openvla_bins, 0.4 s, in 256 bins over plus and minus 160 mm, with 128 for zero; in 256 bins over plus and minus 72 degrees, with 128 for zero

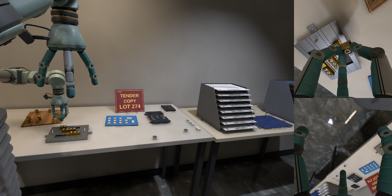R -209 -36 453, -6 96 29, -43 -28 86, 142, tips 0 -82 147, 71 41 147, -71 41 147. L -512 114 1004, -8 93 35, -29 -36 88, 10, tips 0 24 148, 6 -4 145, -6 -5 145. Base. Camera 519, 6 -96 -29

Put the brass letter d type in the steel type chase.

128 128 127 128 128 128 255 128 128 128 128 128 128 128 128 128 146 139 122 129 129 129 0 128 128 128 128 128 128 128 128 128 128 128 128
